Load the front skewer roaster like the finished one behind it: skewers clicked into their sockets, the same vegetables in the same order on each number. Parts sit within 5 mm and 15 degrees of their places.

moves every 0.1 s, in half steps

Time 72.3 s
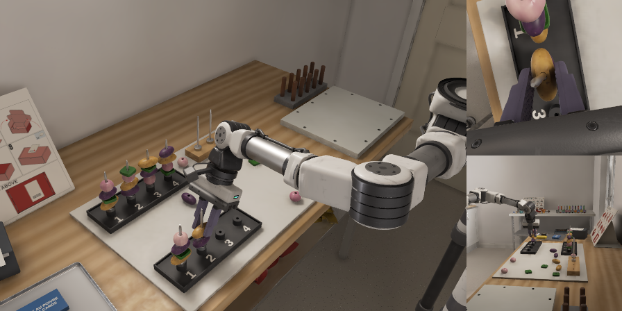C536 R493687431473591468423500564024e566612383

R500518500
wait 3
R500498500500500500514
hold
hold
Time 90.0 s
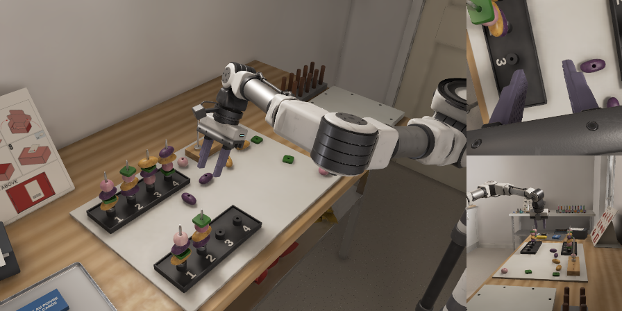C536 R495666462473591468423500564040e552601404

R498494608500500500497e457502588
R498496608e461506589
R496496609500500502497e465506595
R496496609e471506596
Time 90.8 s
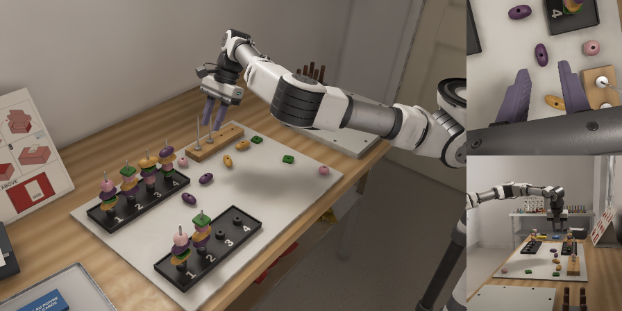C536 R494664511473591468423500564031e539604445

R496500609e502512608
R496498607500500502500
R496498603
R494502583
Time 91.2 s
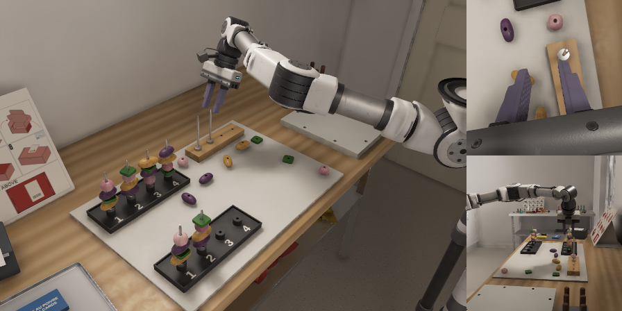C536 R493664534473591467423501564031e541608468

R494502559
R496500530
hold
hold
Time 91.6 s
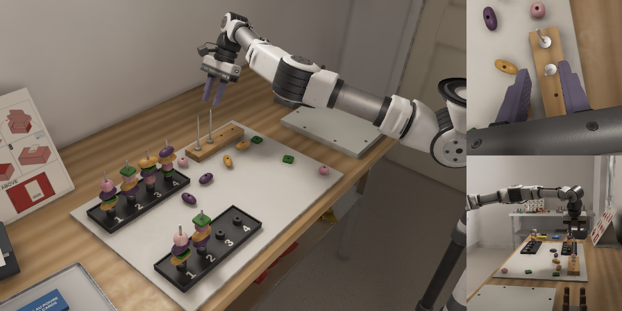C536 R493665542473591467423500564031e543609478

hold
hold
R500530500
R500562500e496524500
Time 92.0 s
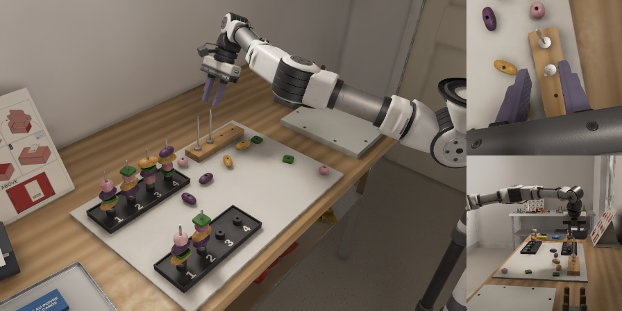C536 R493667542473591467423500564031e543611477

R500588500e496534498
R500594500
R500594500
R500586500
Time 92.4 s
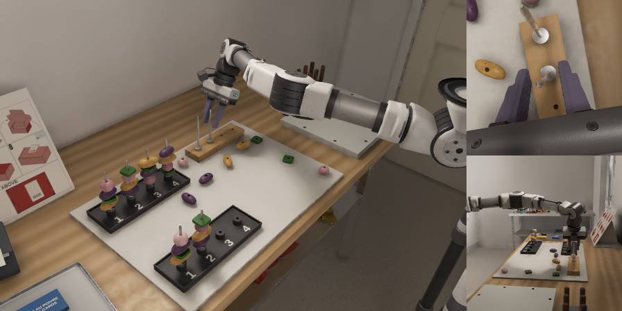C536 R493686542473591467423500564031e542620478

R500564500
R500540500
R500518500
hold
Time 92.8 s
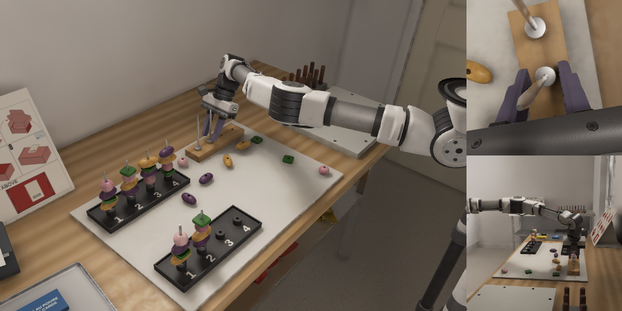C536 R493696542473591467423500564031e542625479

hold
R500498500500500500469
hold
hold
hold
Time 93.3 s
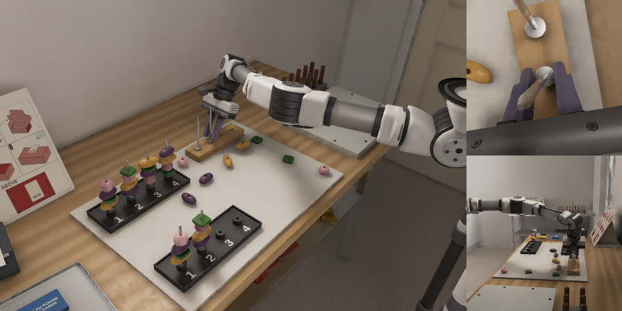C536 R493696542473591467423500564014e542625478

hold
hold
hold
hold
R500476500
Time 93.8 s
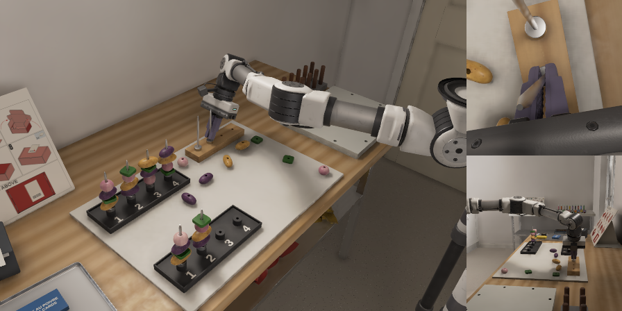C536 R493696542473591467423500564005e542625478

R500452494e497468490
R502450470e489462463
R507466439e481468433
R509480411e478474401
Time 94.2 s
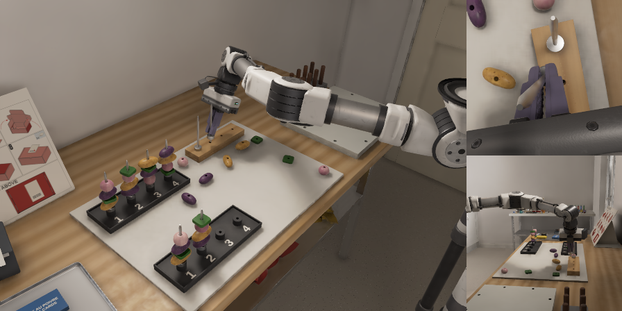C536 R494686533472591468424500565005e540619470

R510484395e481478389
R511488387e489476384
R511492385e497476388
R511496385
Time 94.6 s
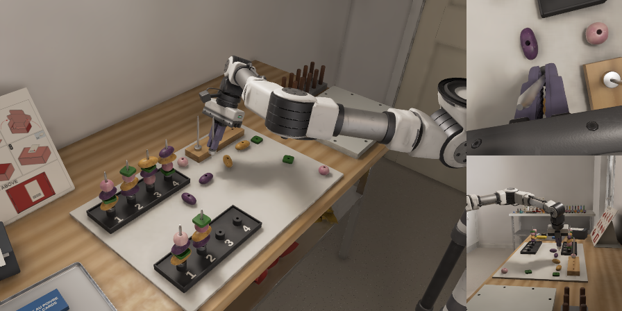C536 R496684509472591468424499565005e537613446

R511498387
R511500387
R511502385e526484396
R511502385e532484399
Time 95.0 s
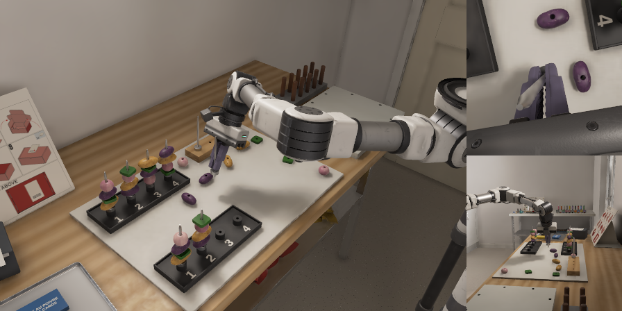C536 R498684485472591468424499565005e541611423

R513504385e539484403
R513506387e545488404
R514506389e549490410
R512506399e550492420
